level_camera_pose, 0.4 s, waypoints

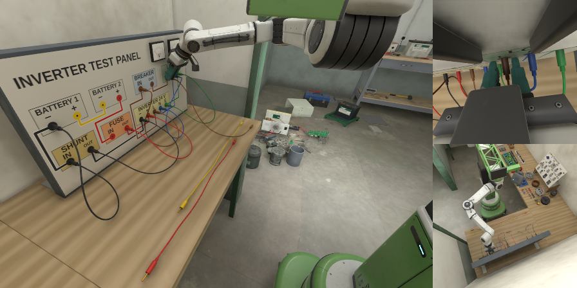R -202 270 922, -52 82 24, 41 0 91, 23. Base. Camera 518, 3 57 82, 100 -5 0
R449568481448582524541500591023 B500500500

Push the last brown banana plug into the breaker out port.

R450567480448582524541500591024
